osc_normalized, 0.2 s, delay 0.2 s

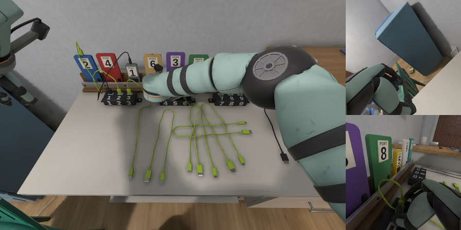R 683 -51 37, 62 -2 -78, 0 -100 2, 5, tips 17 26 90, 15 50 91, 5 38 53. L 443 325 213, 0 -1 -100, 0 -100 1, 15, tips 14 -20 90, 14 -59 92, 5 -37 62. Base. Head 0 33. Camera 237 1 434, 64 0 -77, 0 -100 0

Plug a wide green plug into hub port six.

[0.000, 0.000, -0.004, 0.000, 0.000, 0.000, 1.00, 0.000, 0.000, 0.000, 0.000, 0.000, 0.000, 0.000, 0.000, 0.000, 0.000, 0.000, 0.000, 0.000, 0.000, 0.000, 0.63, 0.000, 0.000, 0.000, 0.000, 0.000, 0.000, 0.000, 0.000, 0.000, 0.000, 0.000, 0.000, 0.000, 0.000]
